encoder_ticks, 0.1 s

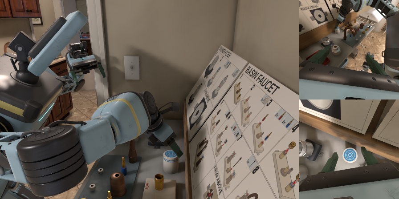R joints 138 40 -101 104 -100 63 46, 608 -142 91, 49 20 -85, 38 -93 1, 72. L joints 69 73 14 144 -56 71 -4, 310 201 260, 34 -80 -50, -94 -31 -14, 110. Torso joints 352. Camera 469 -789 503, 10 94 -34, 99 -11 -2
3619,2501,893,3232,906,2766,2577,72,2837,2874,2205,3684,1414,2852,2002,110,352

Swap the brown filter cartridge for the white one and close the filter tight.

3595,2505,880,3241,875,2745,2592,72,2834,2873,2207,3685,1413,2853,2002,110,353
